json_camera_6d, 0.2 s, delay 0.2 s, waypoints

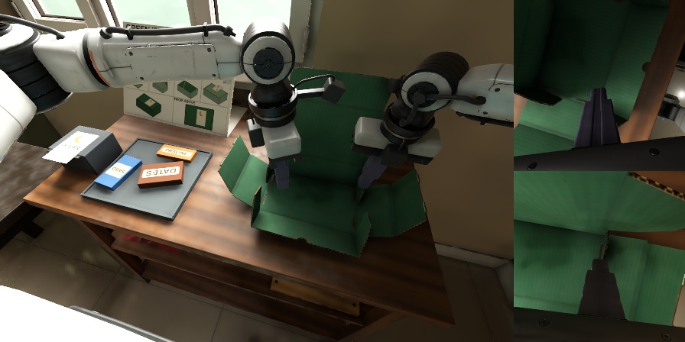R 246 23 521, 4 55 84, 96 21 -18, 0. L 53 22 470, 16 64 75, 14 74 -66, 0. Base. Head 17 47. Camera 478, 0 -68 -73
{"right": {"position": [0.246, 0.023, 0.521], "rotation": [0.270, -0.812, 0.517, 0.962, 0.205, -0.181], "gripper": 0.000}, "left": {"position": [0.053, 0.022, 0.470], "rotation": [0.977, -0.210, -0.022, 0.143, 0.736, -0.662], "gripper": 0.000}, "base": [0.000, 0.000, 0.000], "head": [0.294, 0.820]}

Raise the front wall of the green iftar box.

{"right": {"position": [0.247, 0.027, 0.526], "rotation": [0.271, -0.808, 0.523, 0.962, 0.204, -0.182], "gripper": 0.000}, "left": {"position": [0.010, 0.031, 0.465], "rotation": [0.988, 0.073, -0.138, -0.142, 0.786, -0.602], "gripper": 0.000}, "base": [0.000, 0.000, 0.000], "head": [0.289, 0.820]}
